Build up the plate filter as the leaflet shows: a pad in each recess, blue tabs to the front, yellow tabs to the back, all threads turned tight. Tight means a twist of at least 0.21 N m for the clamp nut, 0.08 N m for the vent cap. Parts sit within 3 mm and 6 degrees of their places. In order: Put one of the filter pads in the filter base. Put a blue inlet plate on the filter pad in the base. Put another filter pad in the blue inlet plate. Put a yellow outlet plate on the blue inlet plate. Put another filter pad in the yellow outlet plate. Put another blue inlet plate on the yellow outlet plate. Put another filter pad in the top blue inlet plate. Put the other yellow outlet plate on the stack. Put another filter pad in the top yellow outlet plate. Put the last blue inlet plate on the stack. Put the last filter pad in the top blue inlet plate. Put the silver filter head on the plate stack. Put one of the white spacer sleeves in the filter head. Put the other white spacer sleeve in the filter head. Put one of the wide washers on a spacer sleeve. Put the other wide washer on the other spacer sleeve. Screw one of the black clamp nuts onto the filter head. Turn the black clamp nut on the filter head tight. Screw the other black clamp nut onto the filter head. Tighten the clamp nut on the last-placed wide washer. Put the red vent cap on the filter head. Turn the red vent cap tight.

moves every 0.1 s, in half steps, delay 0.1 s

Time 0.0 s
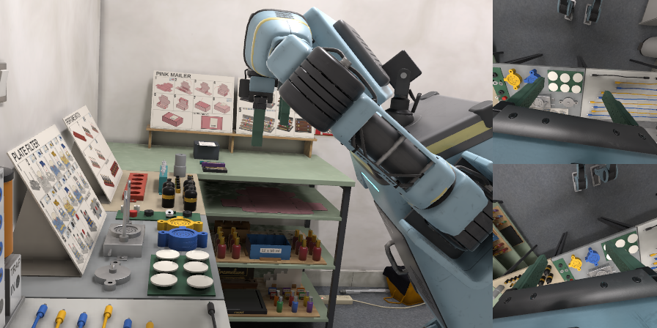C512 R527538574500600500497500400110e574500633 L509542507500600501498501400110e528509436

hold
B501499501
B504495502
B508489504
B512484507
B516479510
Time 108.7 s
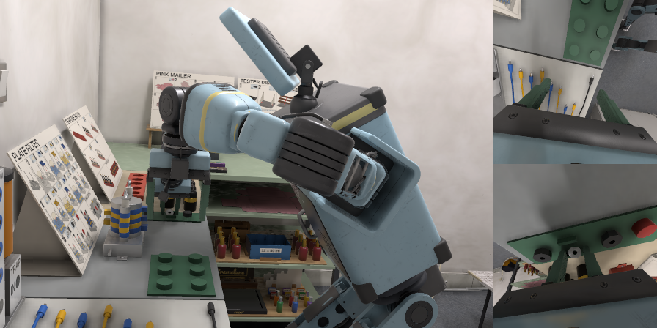C512 R451619618493588547401500486031e470548664 L473579482500600500599500514088e527533429

hold
hold
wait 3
R501490502
R501474502497500500500
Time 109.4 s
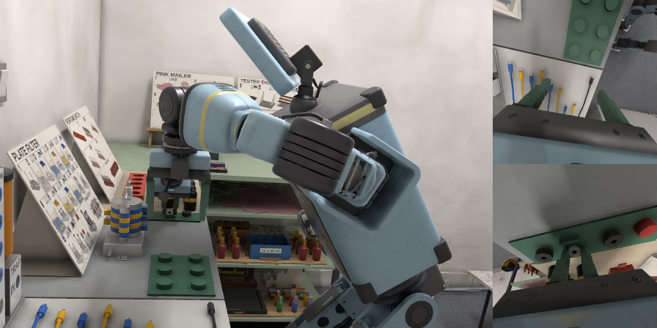C512 R451619618493588547401500486021e470548664 L472579482500600500599500514088e527533429

R499456498486500498500
R500448493475500496500
R499442491468500496500
R501442492468500496500
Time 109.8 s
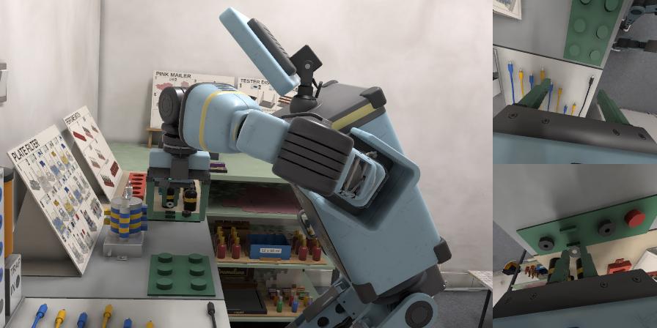C512 R451612618494591541401500486021e474545670 L472579482500600500599500514088e527533429

R501442492468500496500
R501440492467500495500
R500440493467500495500
R499444491471498494500e529486526
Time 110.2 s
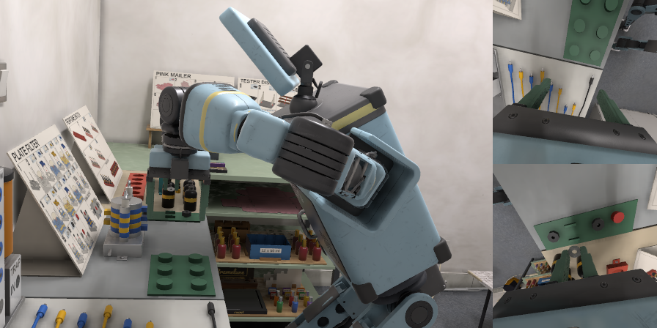C512 R452598616498599515401500486021e482542680 L472579482500600500599500514088e527533429

R496462484483486497500e510486507
R490478473494472499500
R482486454500466500500
R476488439500464500500
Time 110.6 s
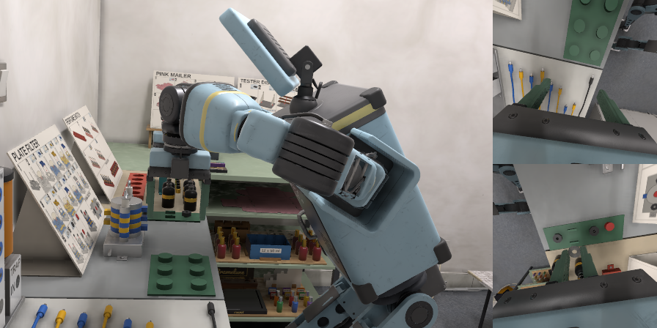C512 R451589612500600501403500476021e484540682 L472579483499600500599501514088e527533429

R473484431500464500500
R473482431500464500500
R473482431500466500500
R471482429500466500500e467486433
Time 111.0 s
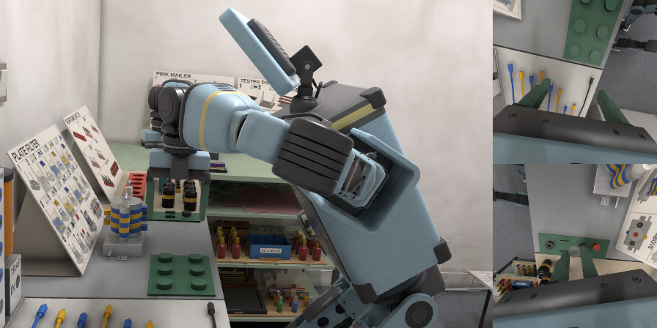C512 R446587600500600501411501454021e475538669 L472579482500600500599500514088e527533429

R471482429498464501500e470486431
R471480429498464501500e474486430
R473480431500466500500
R471480429500466500500
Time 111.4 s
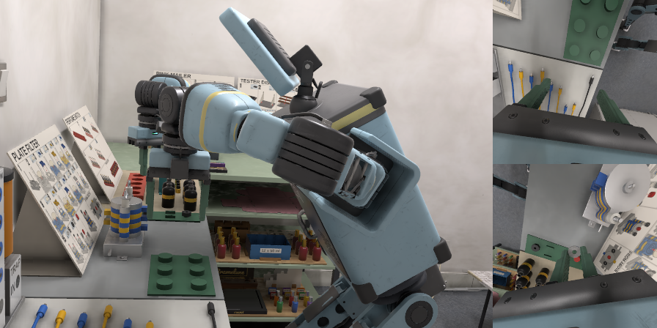C512 R439582583500600501429501430021e468535654 L472579482500600500599500514088e527533429

R473484431500466503500
R473486435500464503500
R479486451500464500500
R485488466500468500500
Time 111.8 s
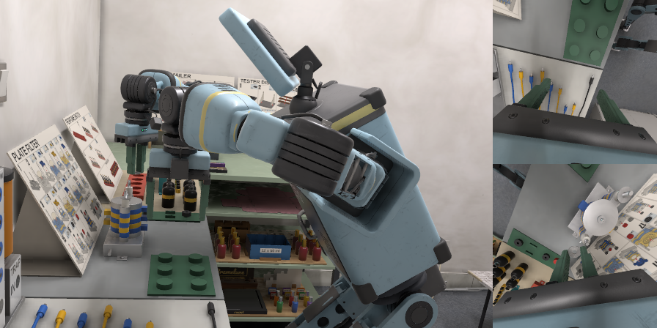C512 R434578568500600501450501414021e465534638 L472579482500600500599500514088e527533429

R493494483500480500500
hold
hold
hold
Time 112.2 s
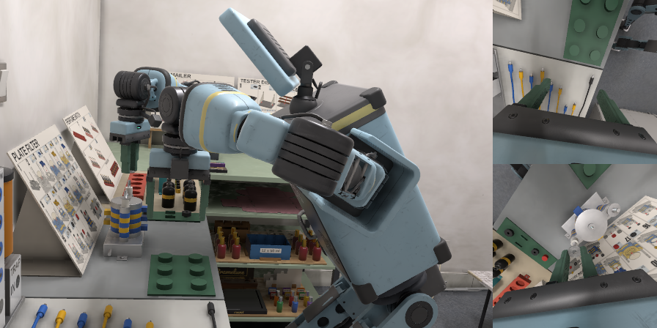C512 R432577564500600501464501407021e464534632 L472579482500600500599500514088e527533429

R498518501
R498534501
R498534501
R498522501
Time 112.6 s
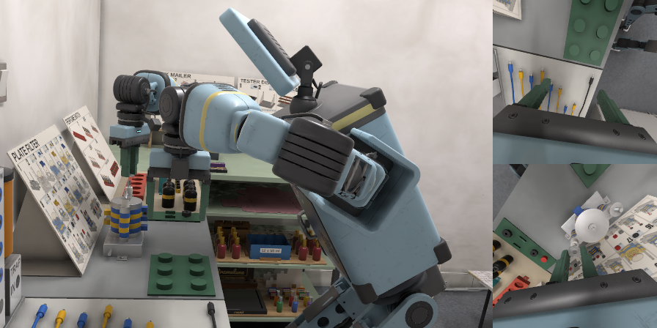C512 R432579564500600501464501407021e463536633 L472579482500600500599500514088e527533429

R500510500
hold
hold
hold
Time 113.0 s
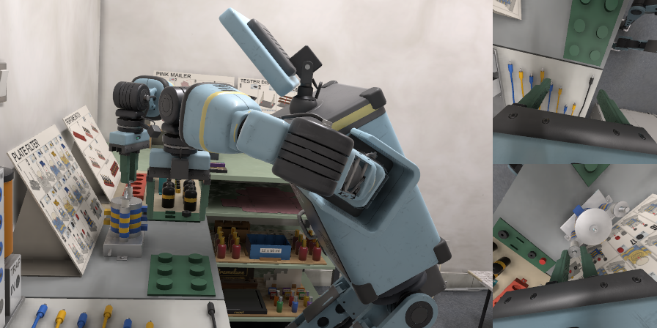C512 R431583564500600501464501407021e463537633 L472579482500600500599500514088e527533429

R500510500
R500518500
R500520500
R500516500
hold
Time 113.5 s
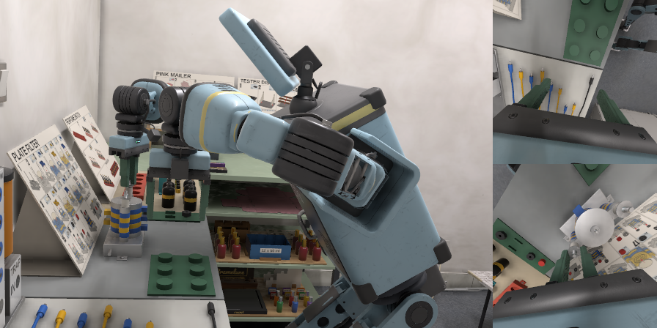C512 R431586564500600501464501407021e463539634 L472579482500600500599500514088e527533429

R500504500
hold
hold
R500504500500500500510
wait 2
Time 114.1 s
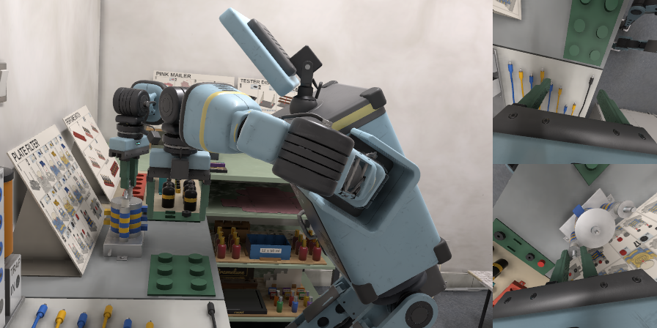C512 R431587564500600501464501407021e463539634 L472579482500600500599500514088e527533429

hold
R502494499
R506484498
R524482495500496500500
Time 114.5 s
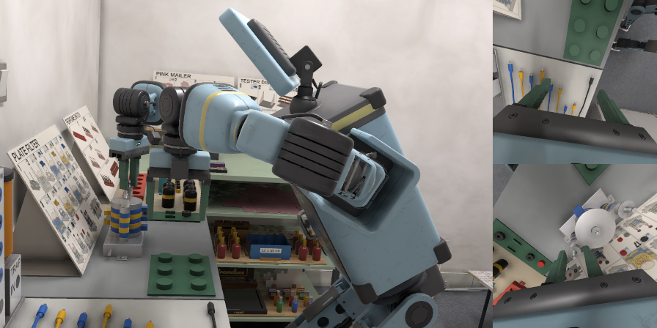C512 R432587564500600501464501407031e463539634 L472579483500600500599500514088e527533429

R551488495500488500500e505486514
R571502513500482500500e507492537
R576518541500482500500e511502566
R571530567499482498500
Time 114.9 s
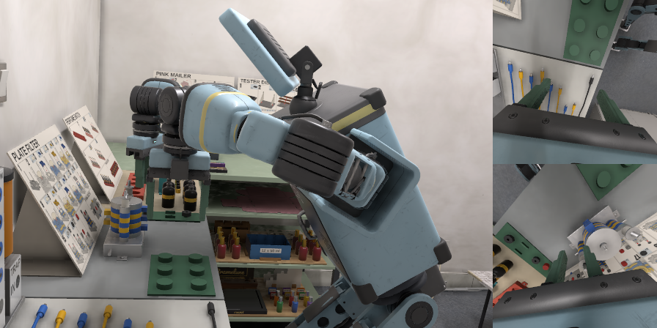C512 R443586565499600501473501404031e464537637 L472579482500600500599500514088e527534429

R561540582499482498500
R553546590499480498500
R545548596502480499500
R540550600502480499505
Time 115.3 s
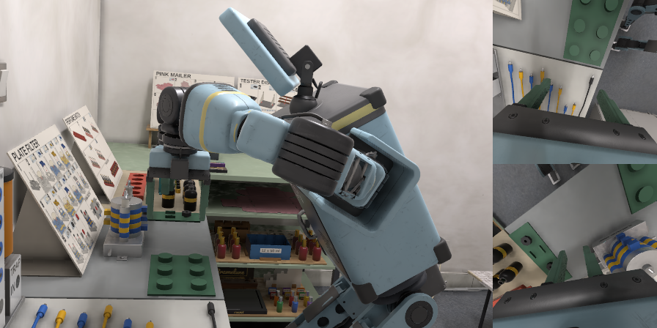C512 R455594583499600500486500401031e468541657 L472579482500600500599500514088e527533429

R534550599500482500500e551528594
R531550598499482498500e561526592
R528544598500482497500e566526585
R524540584502482499500e561524567
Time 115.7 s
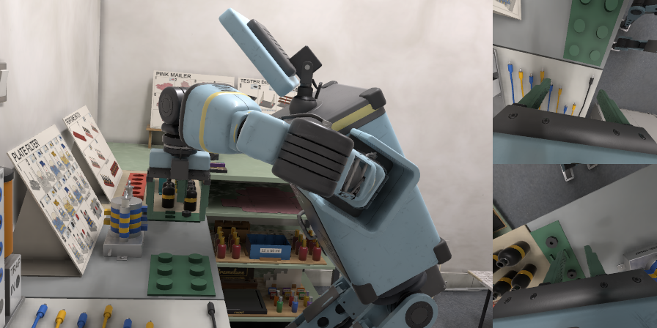C512 R462605604500600500500500400036e479548677 L472579483500600500599500514088e527534429

R516536560500480500500
R507524534500484500500
R502510513
R500502503
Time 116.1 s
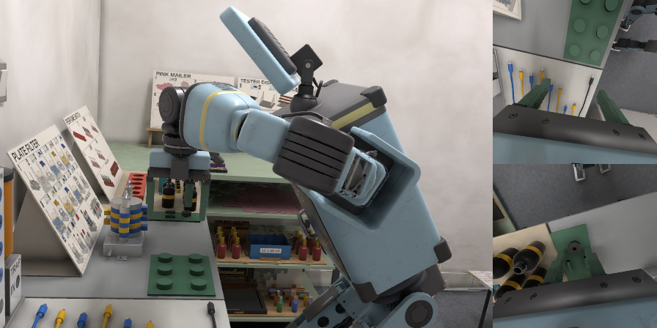C512 R465611616500600500512500401036e490552689 L472579483500600500599500514088e527533429

hold
R500500500
R499506498
R496518498500498500500
R494530499
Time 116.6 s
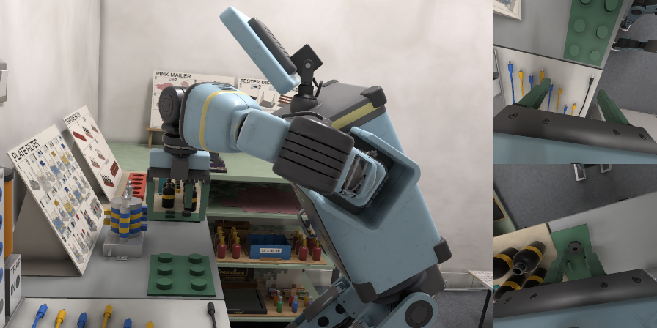C512 R465612616500600500512500401036e490553689 L472579482500600500599500514088e527533429

R497538500
R500536500
R500524500
R500510500
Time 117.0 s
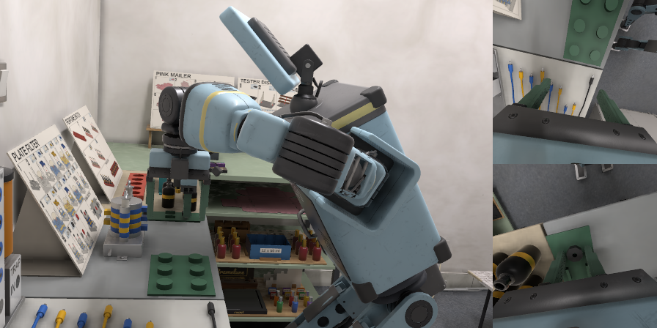C512 R465620616500600501513501401036e489556688 L472579483500600500599500514088e527533429

R500504500
hold
hold
R500498500500500500479
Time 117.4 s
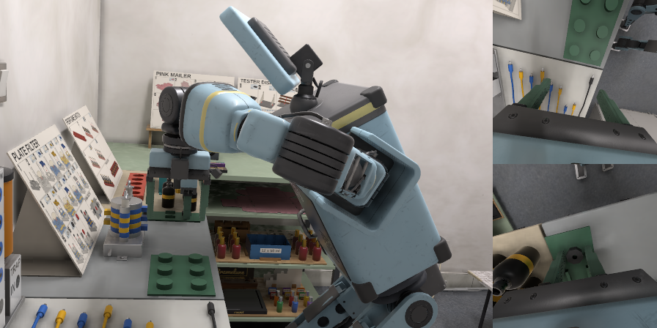C512 R465621616500600500513500401036e489556688 L472579482500600500599500514088e527533429

hold
hold
hold
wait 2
R498480497
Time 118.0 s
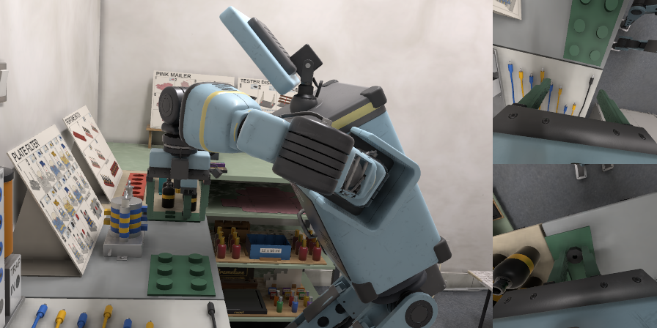C512 R465620616500600500513500401027e489556688 L472579482500600500599500514088e527533429

R495460486500498500500
R485446462500488500500e467472467
R476444436502480499500e446468445
R468448415503476500500e435470426
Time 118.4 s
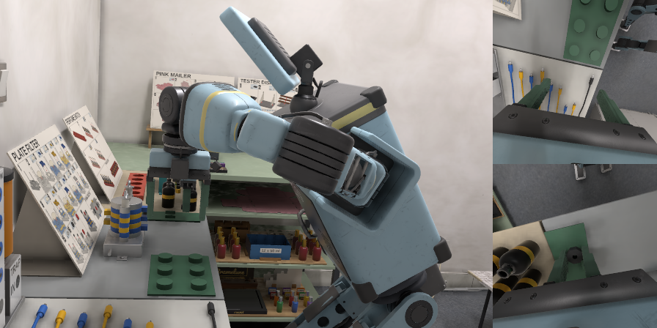C512 R463613612500600500517500401027e486553686 L472579483500600500599500514088e527533429

R464454405500474500500e435476414
R462458402500474500500e441474407
R463458401498476501500
R462458399498476501500
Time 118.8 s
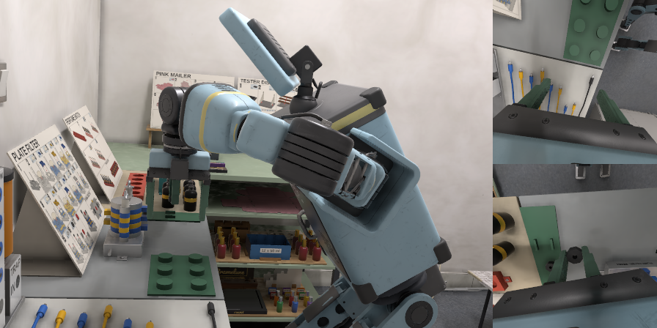C512 R456603593500600501535501406027e472547667 L472579483500600500599500514088e527533429

R462458399500476500500
R460458400500476500500
R462458399498474501500
R462458399500474503500e488474398
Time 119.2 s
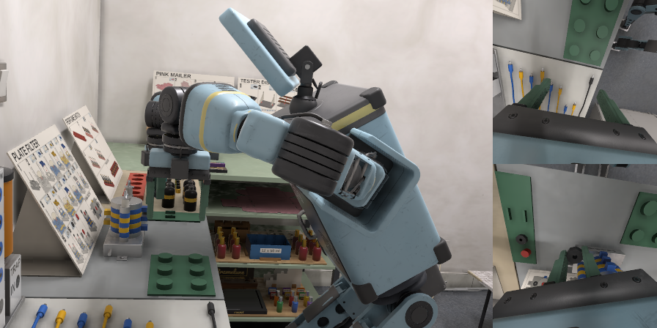C512 R448593571500600502551501414027e464543646 L472579483500600500599500514088e527533429

R462458402500476503500
R462454402500476500500
R462452406500476500500
R470454428500474503500
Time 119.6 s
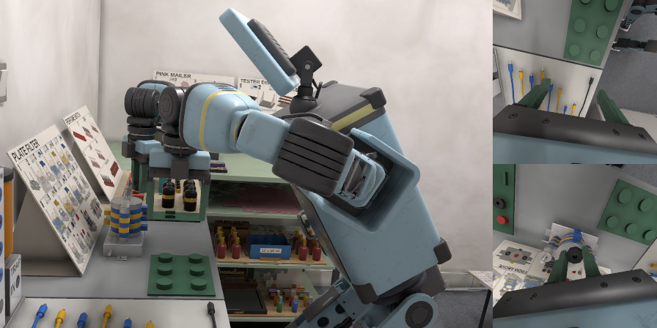C512 R440584549500600501566501425027e463538622 L472579482500600500599500514088e527533429

R482464454500476503500
R490480480498486501500
hold
hold
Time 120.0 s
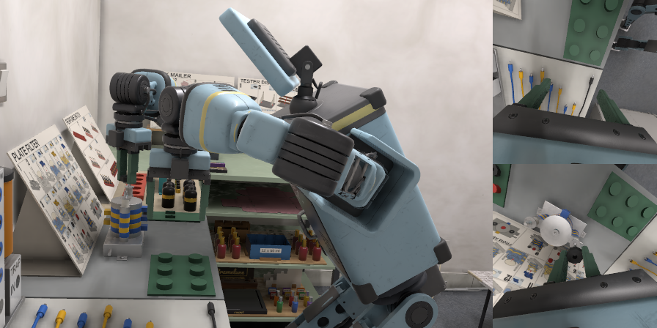C512 R436576538500600501577501436027e465535608 L472579482500600500599500514088e527533429

hold
R500516500
R500532500
R498534501
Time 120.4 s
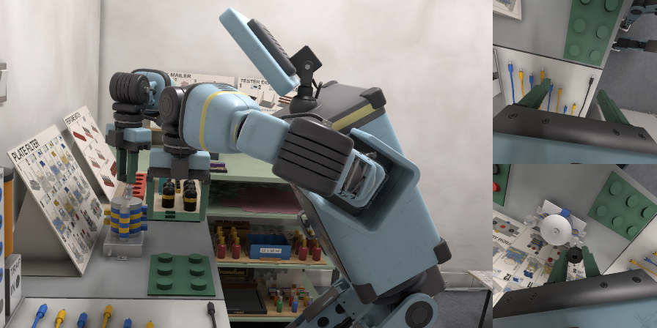C512 R436577538499600501577501436027e465536608 L472579482500600500599500514088e527533429

R500526500
R500522500
R500524500
hold
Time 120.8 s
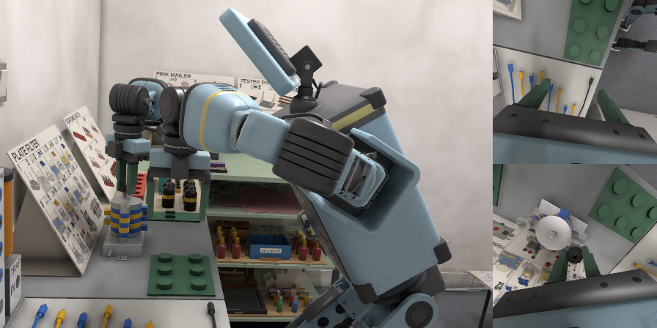C512 R436584538500600501577501436027e464539609 L472579483500600500599500514088e527533429

hold
R500506500501544502500
R500506500501590502500
R500506500501610502500
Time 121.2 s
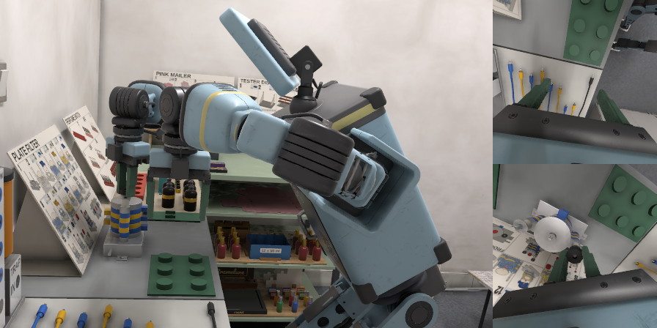C512 R436585538500600501569501428027e464540609 L472579482500600500599500514088e527533429

R498506501501610502500e503488500
R498506501501612502500
R498506501501612502500
R498506501501610502500
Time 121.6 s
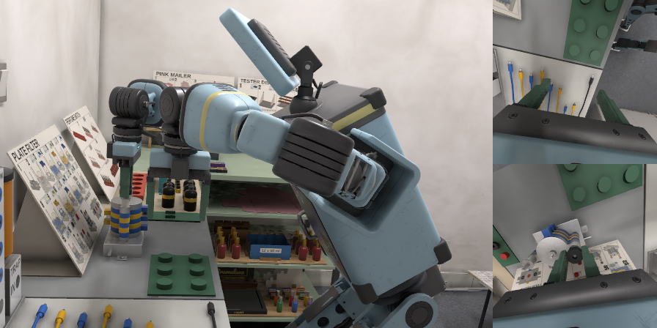C512 R436585538500600501496501400027e464538609 L473579482500600500599500514088e527534429

R498506501501610502500
R498504501501612502500
R498504501501612502500
R498504501501610502500e504484499
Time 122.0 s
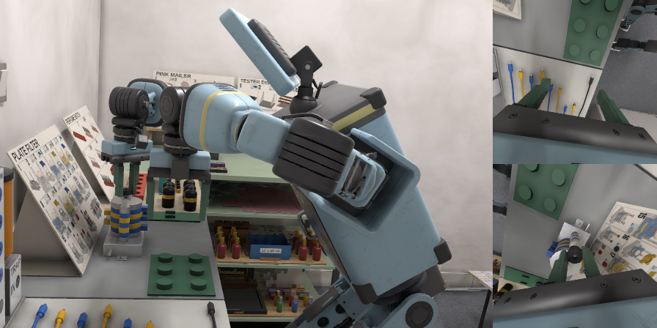C512 R436585538500600501425500434027e465536609 L473579482500600500599500514088e527534429

R498504501501612502500
R498504501501612502500
R498504501501610502500
R500504500501610502500
